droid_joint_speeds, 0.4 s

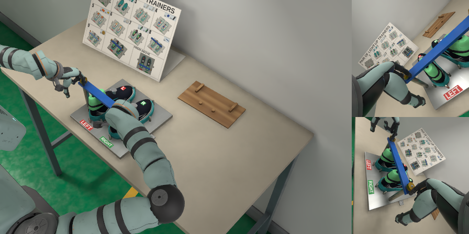R joints 110 66 -76 115 103 -72 65, 516 -73 156, 0 0 -100, 81 58 0, 38, tips 13 3 104, 13 70 105, 5 37 62. L joints 87 73 -48 126 107 -116 115, 502 191 155, 0 0 -100, -99 -10 0, 40, tips 13 -3 105, 14 -75 106, 5 -37 62. Torso joints 163. Base. Camera 20 -735 1195, 47 44 -77, 69 -73 1

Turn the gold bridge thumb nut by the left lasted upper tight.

[0.03, -0.02, -0.01, 0.05, -0.02, -0.02, 0.09, 0.49, 0.000, 0.000, 0.000, 0.001, 0.008, 0.000, 0.000, 0.000, 0.000, -0.05, 0.08, 0.05, 0.03, 0.00, 0.05, -0.06, 0.50, 0.000, 0.000, 0.000, -0.002, -0.002, 0.000, 0.000, 0.000, 0.000, 0.000, 0.000, 0.000, 0.000]
